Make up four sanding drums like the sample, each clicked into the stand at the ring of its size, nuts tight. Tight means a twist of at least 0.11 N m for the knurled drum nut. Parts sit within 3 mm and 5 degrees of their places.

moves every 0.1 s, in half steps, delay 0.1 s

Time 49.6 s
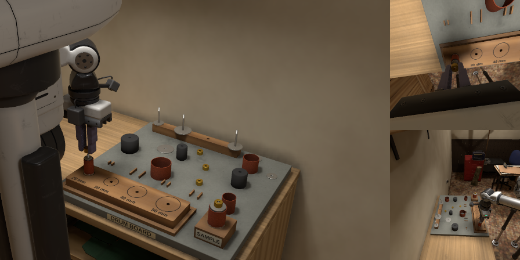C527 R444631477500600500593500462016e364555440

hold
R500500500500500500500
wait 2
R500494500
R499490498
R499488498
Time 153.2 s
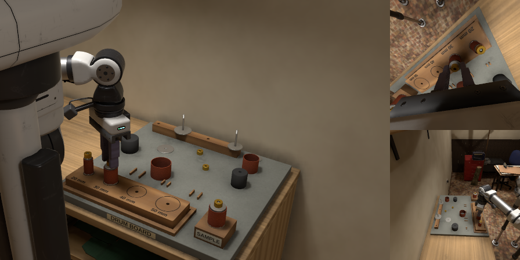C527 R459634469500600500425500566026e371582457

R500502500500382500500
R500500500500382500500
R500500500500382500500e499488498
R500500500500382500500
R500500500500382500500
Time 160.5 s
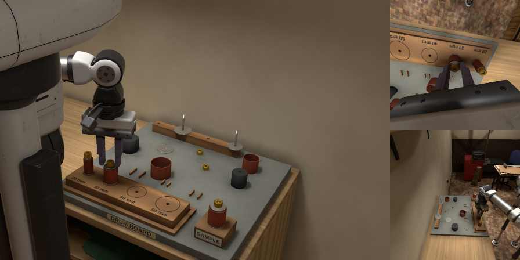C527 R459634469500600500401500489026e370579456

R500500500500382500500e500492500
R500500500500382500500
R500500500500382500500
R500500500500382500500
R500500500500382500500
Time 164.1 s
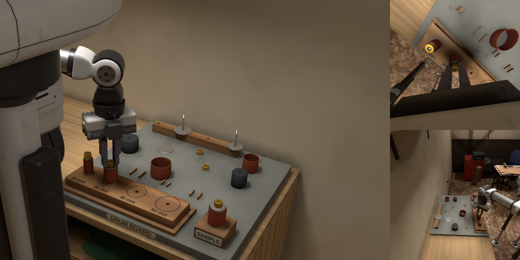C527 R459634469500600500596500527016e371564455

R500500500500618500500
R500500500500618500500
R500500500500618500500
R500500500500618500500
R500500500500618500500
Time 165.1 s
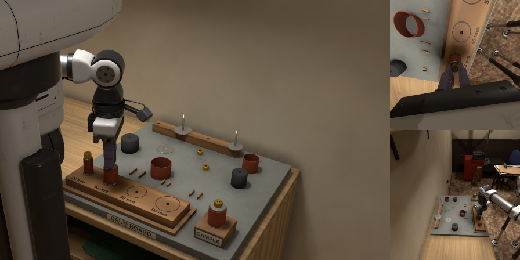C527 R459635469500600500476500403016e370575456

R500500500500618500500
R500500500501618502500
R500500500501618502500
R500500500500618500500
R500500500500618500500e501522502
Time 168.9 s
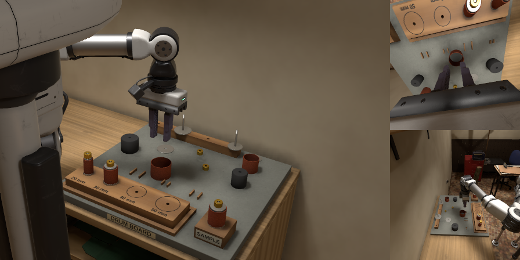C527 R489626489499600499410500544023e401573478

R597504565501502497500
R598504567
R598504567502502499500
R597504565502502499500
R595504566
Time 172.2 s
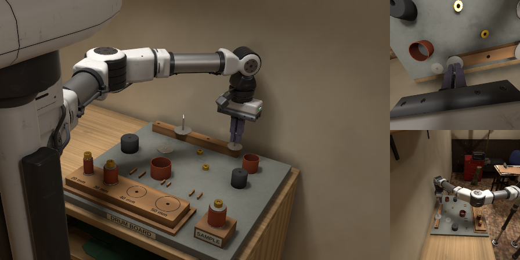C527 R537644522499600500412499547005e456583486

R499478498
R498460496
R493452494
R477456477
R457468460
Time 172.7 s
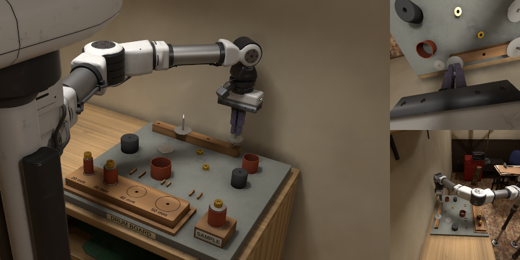C527 R536635520499600500412499547005e453578486

R438482441
R426492427
R418498420e398506500
R415500417
R415500417
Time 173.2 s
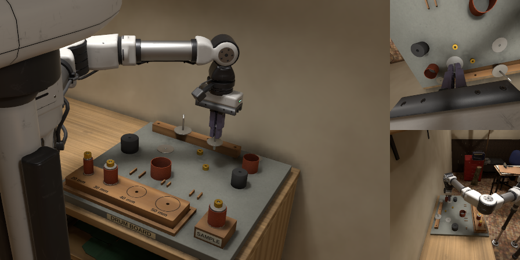C527 R520632504500600501412500547005e434577487

R415500417
R415500417
R415502417
R415500417
R416500419
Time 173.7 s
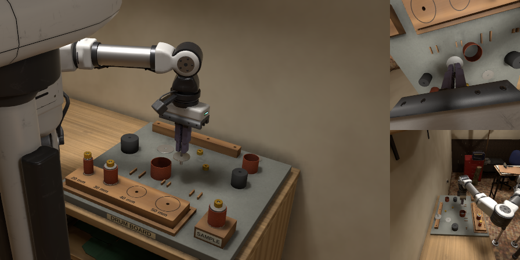C527 R498632483500600501412500547005e411577483

R417500418
R421502421
R429506430
R444510445
R466516467
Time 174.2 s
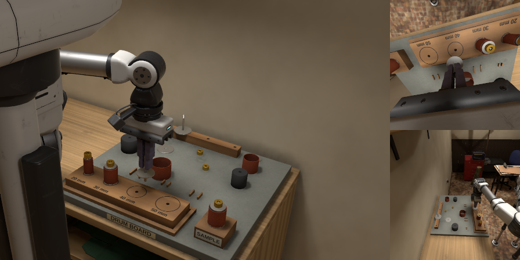C527 R479633464500600500412500547005e391577474

R484518483
hold
R499504498
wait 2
R501502502
R501504502
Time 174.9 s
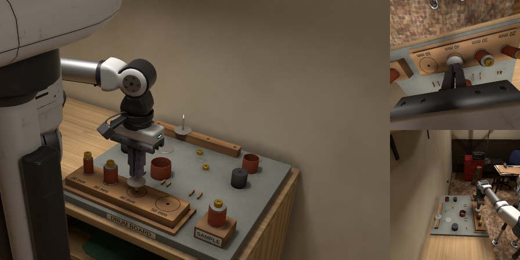C527 R476635460500600500412500547005e387578471

R501506502
R501508502
R500512500
R500512500
R500512500
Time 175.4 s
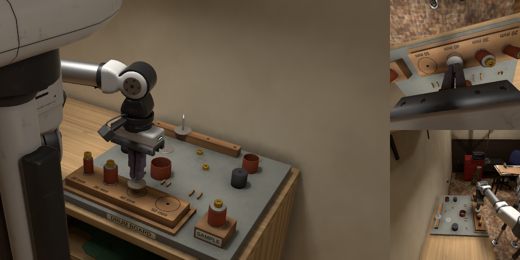C527 R476638460500600500412500547005e387579471

R500512500
R500512500
R500512500
R500512500
R500510500e500510500
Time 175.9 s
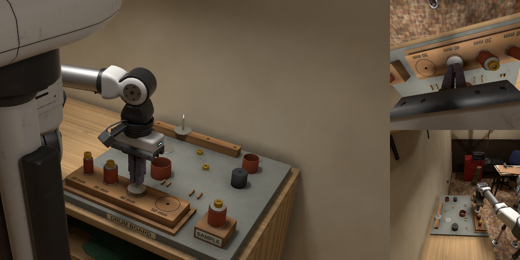C527 R476641461500600500412500547005e387581471

R500506500e496510500
hold
hold
hold
R500506500
R500510500
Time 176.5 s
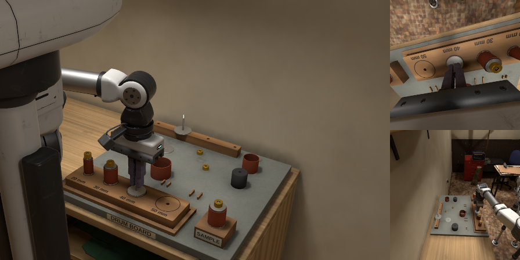C527 R476642461500600500412500547005e387582471

R500514500
R500516500
hold
hold
R500508500
R500502500500500500519
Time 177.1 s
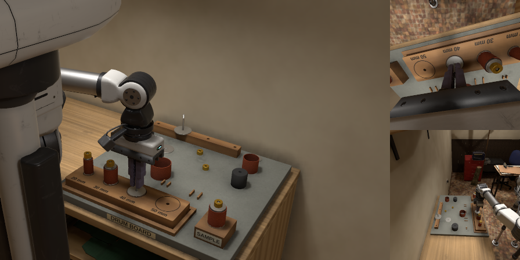C527 R476642461500600500412500547005e387582471

hold
R500500500
R500500500
hold
hold
R500486500
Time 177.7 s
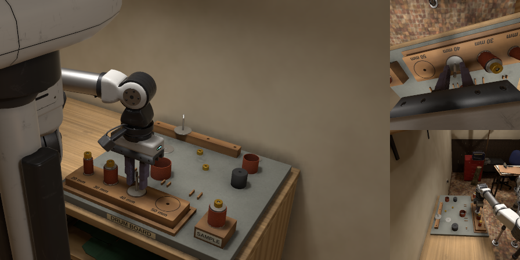C527 R476643461500600500412500547024e387582471

R500466500
R500440500
R500426500
R503428501
R510440504500500500526
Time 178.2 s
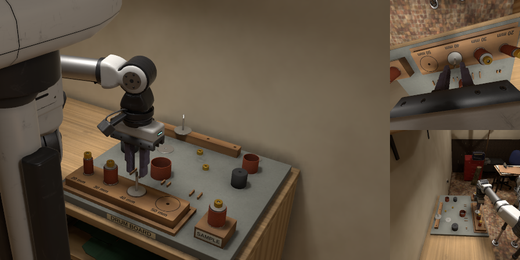C527 R476630461500600500412500547024e387575471

R528458510
R548476516
R570496527
R588512534
R598520537
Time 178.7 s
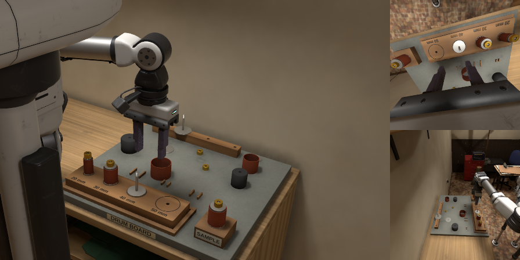C527 R487623465500600500412500547050e401571478

R601522538
R601524538
R603524539
R603524539
R603524539
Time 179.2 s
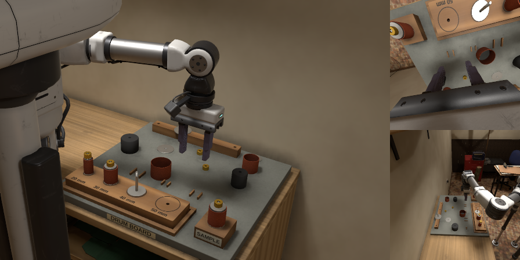C527 R510628474499600500412500547050e422572485

R598526537
R591528535
R574532527
R554538520
R529534512
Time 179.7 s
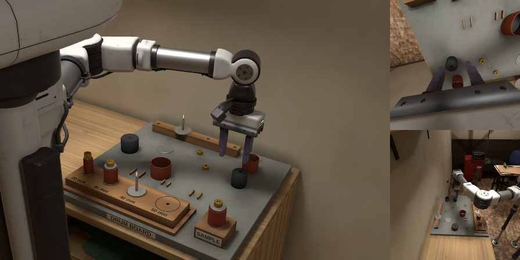C527 R534635483499600500412499547050e445575487

R510526504
R501514502
hold
R500500500500502500500
hold
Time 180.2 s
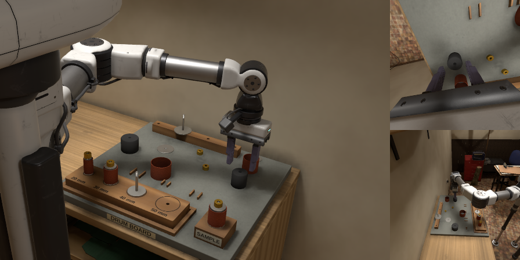C527 R538640485500600500412500547050e448578487

hold
R500514500
R500528500e498520501
R500540500e499530503
R500542500e498524501
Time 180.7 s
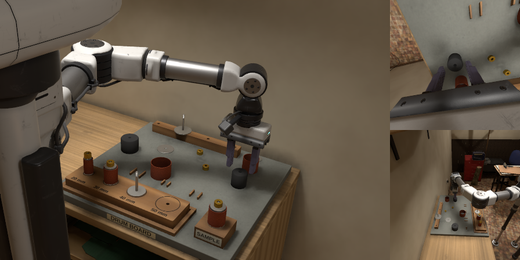C527 R538644484500600500412500548050e448582487

R500534500e500514500
R500522500
R501510502
hold
hold
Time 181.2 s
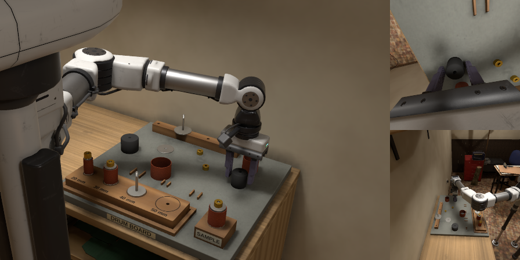C527 R538650484500600500412499548050e448584487

R500500500500500500485
hold
hold
hold
hold
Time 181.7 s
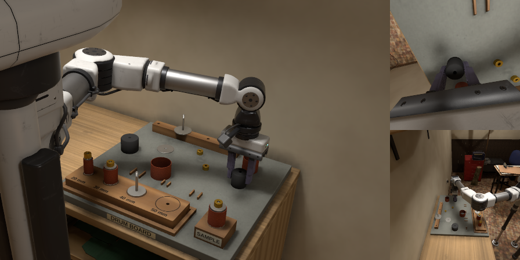C527 R538650485500600500412499548039e448584487

hold
R499488498
R499474498
R497454499
R493440499
R480438493
R461448486
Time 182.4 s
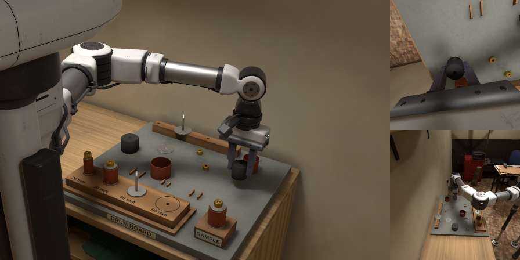C527 R537640484500600500412500548039e446578487

R440462477
R423472472
R410478467
R401482462
R397482461
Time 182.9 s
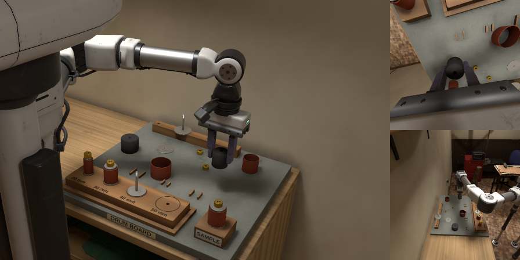C527 R519632477500600501412500547039e427573486

R395482462e398498480
R397482461
R399484460
R399484462
R402484463
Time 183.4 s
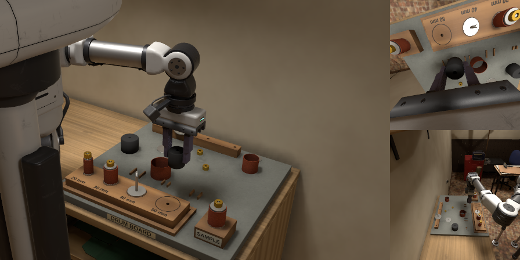C527 R495628468500600501412500547039e406573481

R417490468
R435498475
R461510484
R482514493
R495510498
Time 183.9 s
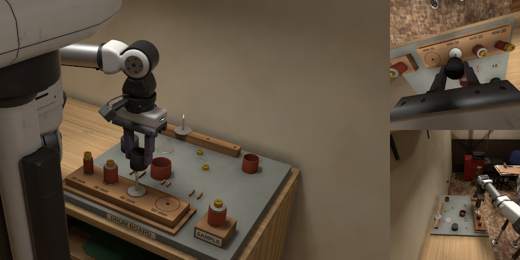C527 R476627460500600500412500547039e387574470

hold
hold
R500502500
R501504502
R501506502
R501508502
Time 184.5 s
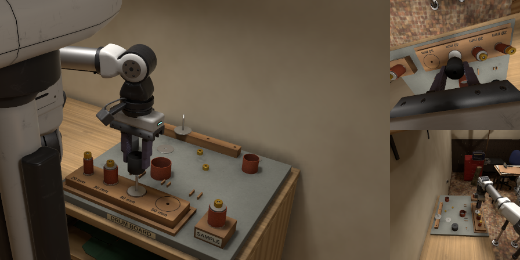C527 R476628460500600500412500547039e387574470

R500510500
R500510500
R500510500
R500512500
R500512500
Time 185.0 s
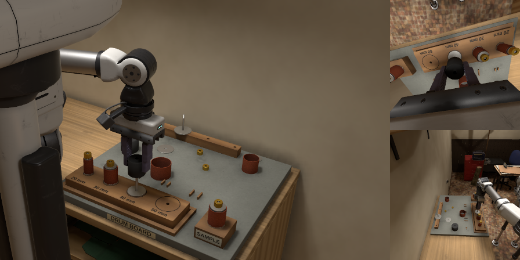C527 R476631461500600500412500547039e387576471

R500512500
R500512500
R500512500
R500512500
R500512500
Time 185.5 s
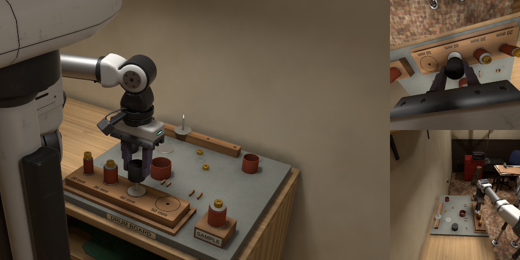C527 R476634461500600500412500547039e387577471

R500512500
R500510500
R500510500
R500512500
R500512500
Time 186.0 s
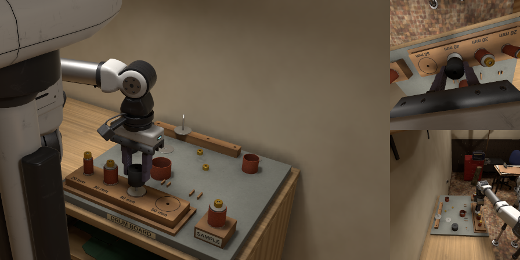C527 R476637461500600500412500547039e386579471

R500512500
R500512500
R500512500
R500510500
R500510500
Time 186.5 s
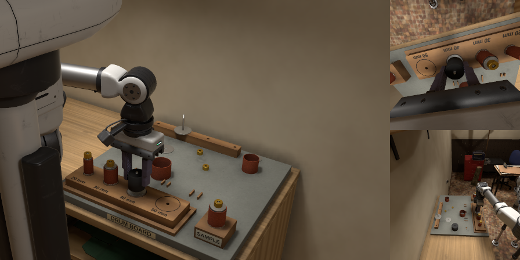C527 R476640461500600500412500547039e387580471

R500510500
hold
R500504500500498500510
hold
R500500500500500500500
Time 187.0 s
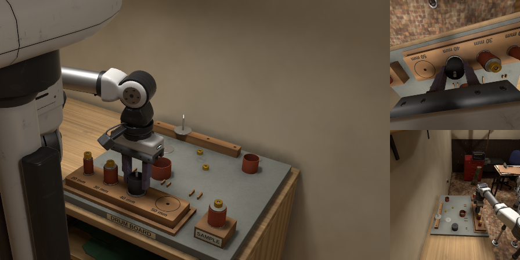C527 R476642461500600500412500547039e387581471

hold
hold
hold
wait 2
R500486500
R500468500
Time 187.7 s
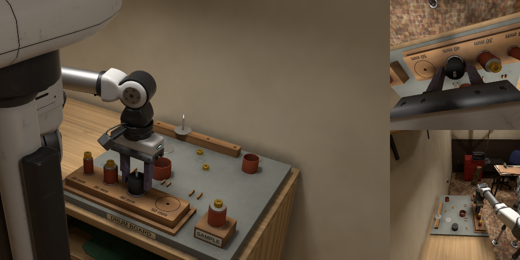C527 R476642460500600500412500547049e387581471

R500446500
R505434502
R520438511
R537452521500500500504
R556474535
